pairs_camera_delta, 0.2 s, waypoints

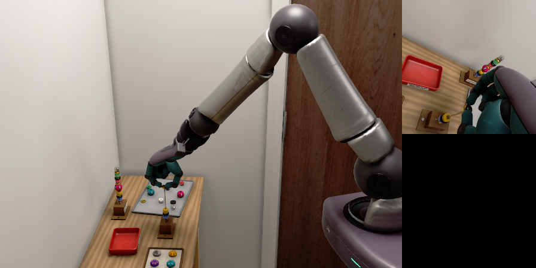R -101 147 1355, 1 91 41, -94 -12 30, 3, tips 18 33 107, 19 58 109, 7 44 68, -10 41 61, -21 40 55. Base. Camera 829, -2 -91 -41

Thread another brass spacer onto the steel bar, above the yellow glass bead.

position x=+0 y=+20 z=+10 rotation rx=+0.1 ry=+0.0 rz=+0.0 grip=-3 thumb thumb_x=+0 thumb_y=+3 thumb_z=-2 index index_x=+1 index_y=-4 index_z=-2 middle middle_x=+0 middle_y=+0 middle_z=+0 ring ring_x=+0 ring_y=+0 ring_z=+0 little little_x=+0 little_y=+0 little_z=+0
